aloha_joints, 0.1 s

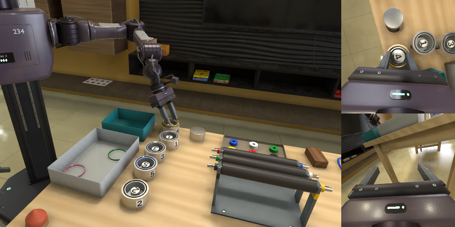R joints 7 58 -59 88 1 49 -135, 398 -143 664, 37 93 -7, 90 -38 -21, 110. L joints 87 84 -95 102 -59 -20 -56, 522 479 810, 45 18 -87, 36 -93 0, 41. Torso joints 605. Camera 1235 -18 1283, -73 51 -46, 55 83 4
[1.522, 1.462, -1.659, 1.775, -1.023, -0.344, -0.970, 0.37, 0.125, 1.014, -1.037, 1.533, 0.018, 0.849, -2.353, 1.00, 0.605]

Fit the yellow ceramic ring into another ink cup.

[1.518, 1.463, -1.661, 1.775, -1.016, -0.345, -0.972, 0.39, 0.125, 1.014, -1.037, 1.533, 0.018, 0.849, -2.353, 1.00, 0.605]
